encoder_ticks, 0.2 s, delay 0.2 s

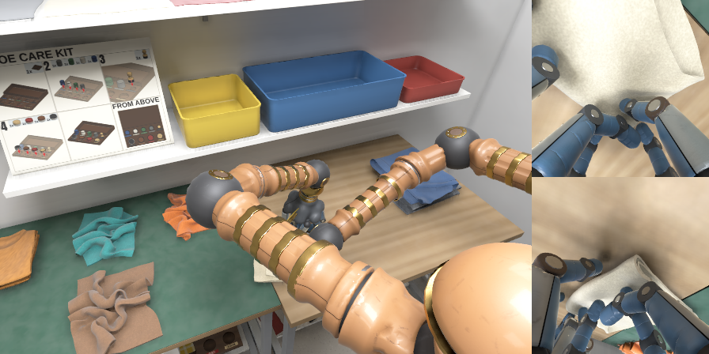R joints 0 81 -111 100 53 -82 38, 588 167 31, 41 -6 -91, 31 95 8, 39, tips 0 -47 179, -21 0 142, 0 12 179, -48 0 179. L joints 30 88 -115 94 73 -64 -31, 737 120 32, 19 5 -98, 20 98 9, 39, tips 0 11 179, -21 0 142, 0 -47 179, -48 0 179. Torso joints 342. Base. Camera 25 507 920, 72 -27 -64, -35 -94 1
2051,2964,786,3184,2652,1118,2485,39,0,-47,179,-21,0,142,0,12,179,-48,0,179,2384,3048,744,3115,2882,1314,1695,39,0,11,179,-21,0,142,0,-47,179,-48,0,179,342,0,0,2048

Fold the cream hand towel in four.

2050,2961,784,3181,2650,1120,2485,40,0,-47,179,-20,0,142,0,13,179,-47,0,179,2384,3045,743,3113,2880,1316,1695,39,0,12,179,-21,0,142,0,-47,179,-47,0,179,342,0,0,2048
